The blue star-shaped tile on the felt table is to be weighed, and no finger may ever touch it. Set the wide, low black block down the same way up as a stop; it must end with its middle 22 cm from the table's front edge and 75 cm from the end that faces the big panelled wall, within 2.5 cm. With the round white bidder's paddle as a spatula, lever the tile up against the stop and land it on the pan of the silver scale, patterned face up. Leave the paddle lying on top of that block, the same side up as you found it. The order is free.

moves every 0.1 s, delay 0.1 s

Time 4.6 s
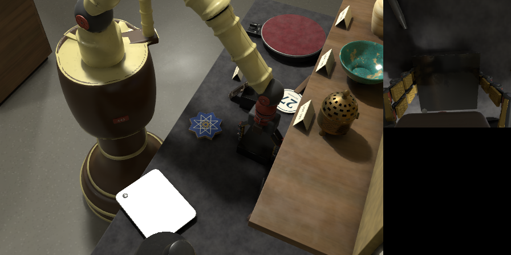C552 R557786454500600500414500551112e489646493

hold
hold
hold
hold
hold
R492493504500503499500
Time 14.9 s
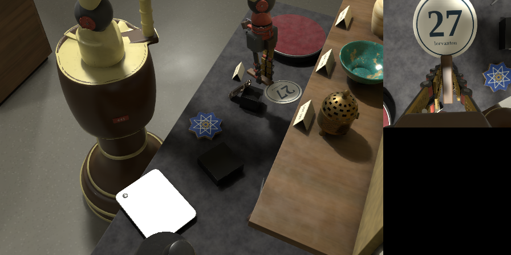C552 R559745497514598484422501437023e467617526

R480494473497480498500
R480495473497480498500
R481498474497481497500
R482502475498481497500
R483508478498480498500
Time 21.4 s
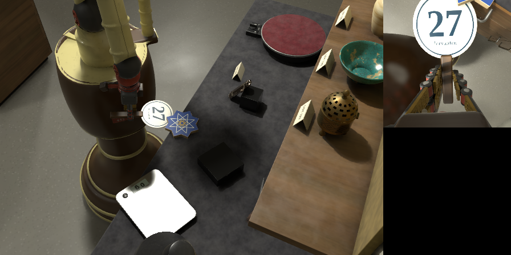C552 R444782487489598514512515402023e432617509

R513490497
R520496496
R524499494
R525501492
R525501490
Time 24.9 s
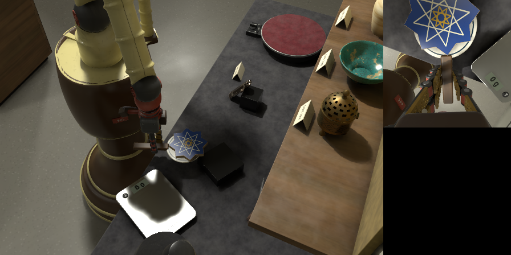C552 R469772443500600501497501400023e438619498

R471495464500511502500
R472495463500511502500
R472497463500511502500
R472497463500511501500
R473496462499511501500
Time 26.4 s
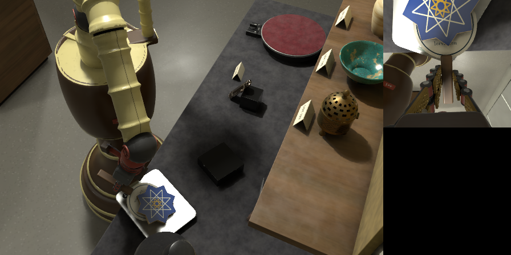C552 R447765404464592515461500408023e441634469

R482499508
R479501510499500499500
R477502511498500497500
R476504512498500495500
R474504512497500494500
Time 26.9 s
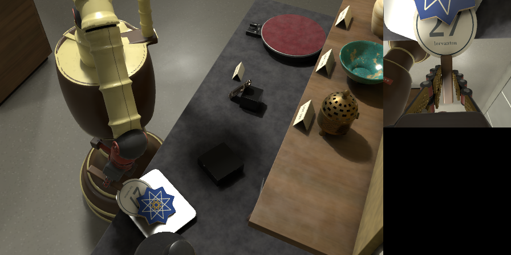C552 R438765408465592515461500408023e438632470

R473506512497500494500
R475505511497500494500
R479504510498500495500
R483503509498500495500
R485503507498500496500
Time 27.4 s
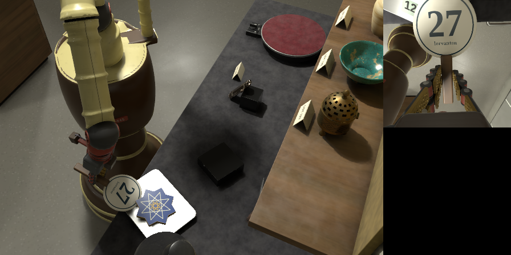C552 R426769413474596512461501408023e429627475

R490501505498500497500
hold
hold
hold
hold
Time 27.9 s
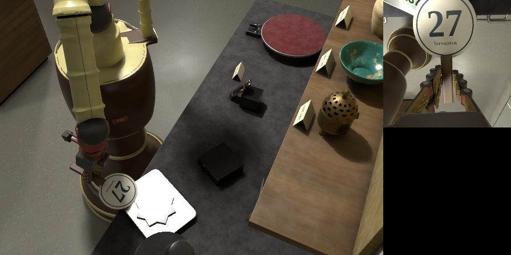C552 R423770414477597510461500408023e426626477

hold
hold
hold
R500499501
hold
hold
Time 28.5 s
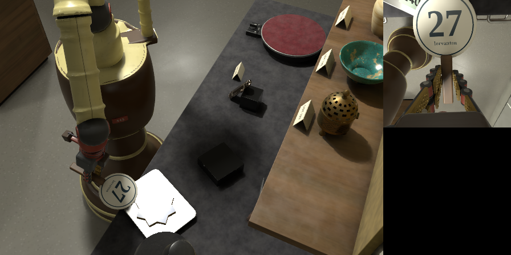C552 R423770414477597510461500408023e426626477

hold
R496496503498500498500
R493493505497500495500
R498491509495500491500
R510491511495500489500
R530494513497500492500
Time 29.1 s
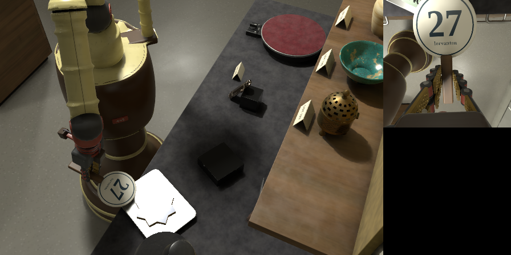C552 R422769416483598507461500408023e423623481

R547497512499500495500
R556500512500500498500
R558500511499500497500
R557500513
R555499513499500497500
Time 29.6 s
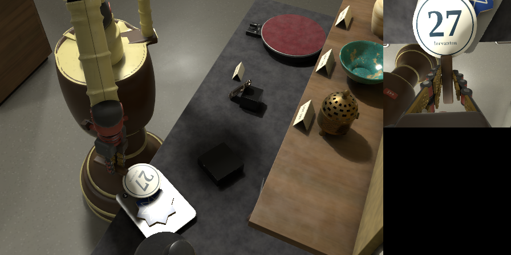C552 R443768422491600503461500408023e430621486

R555500513499500497500
R556500512
R556500511500500497500
R556500511500500496500
R556500511499500496500
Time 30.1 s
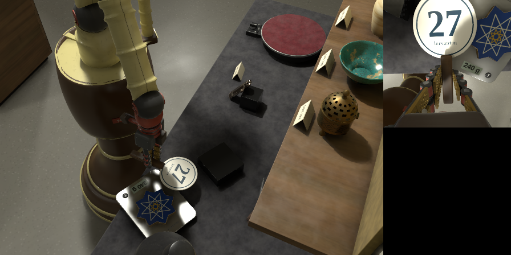C552 R471769429494600502461499408023e441622489

R556500512
R556499512499500497500
R555500512
R552500511499500497500
R548501511
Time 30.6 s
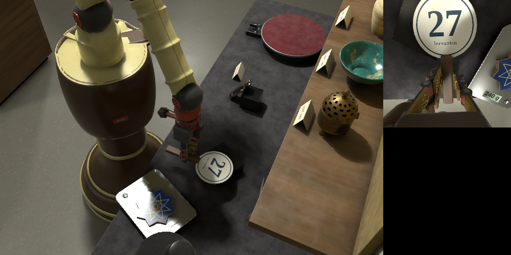C552 R499769435498600500461499408023e454625490

R536502508500500497500
R524504505
R510509503500500498500
R503510502500500499531
R499508502
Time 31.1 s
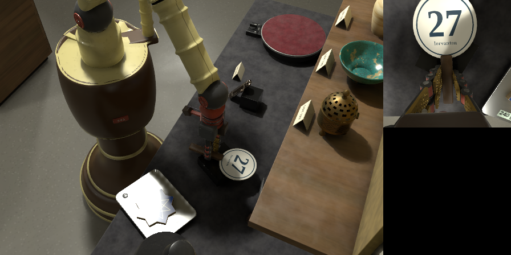C552 R516772438500600500461500408023e462629490

hold
hold
hold
hold
hold
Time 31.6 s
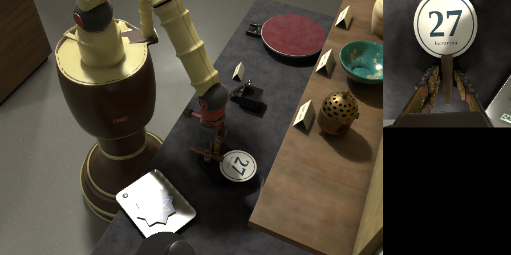C552 R516774439500600500461500408041e463631490

hold
R499498500
hold
hold
hold
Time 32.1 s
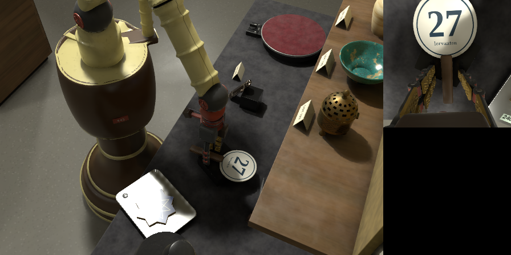C552 R516774439500600500461500408054e463631490

R499492500
R498483501499500500540
R496470502499500500540
R491463505500500500540
R486457507500500500540
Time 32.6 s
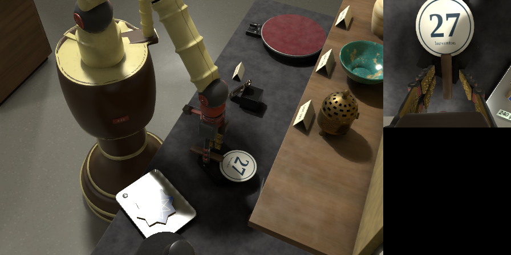C552 R516769439500600500461500408054e461627492

R480457510501500500540
R479458510501500500540
R480463509501500500540
R485472507500500501540
R490481505500500501540
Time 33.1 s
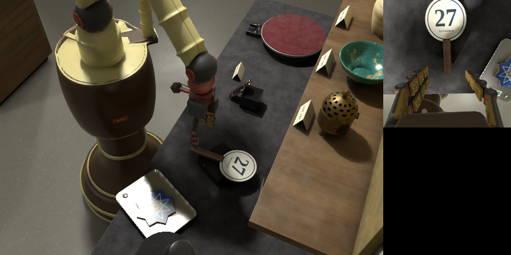C552 R507749443501600500461500408087e448616502

R495490503501500501538
hold
hold
hold
hold
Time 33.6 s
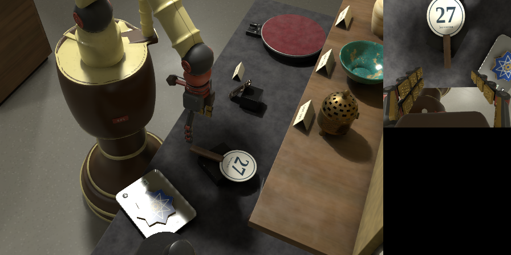C552 R505745444500600500461500408109e446614505

hold
R498498501
hold
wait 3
R498498500
hold
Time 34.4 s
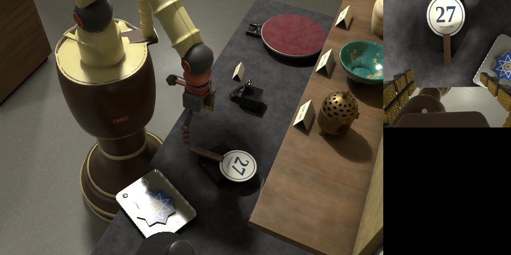C552 R505745444500600500461500408132e445614505

hold
hold
hold
hold
hold
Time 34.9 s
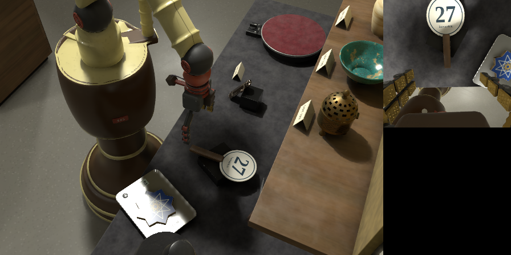C552 R505744444500600500461500408132e445614505

hold
hold
hold
hold
hold
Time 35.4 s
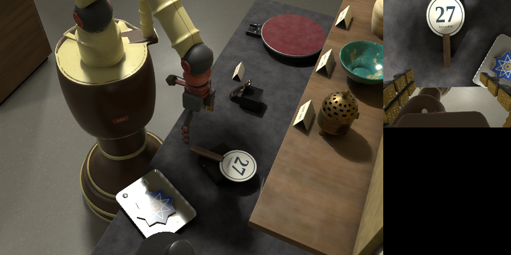C552 R505744444500600500461500408132e445614505

done
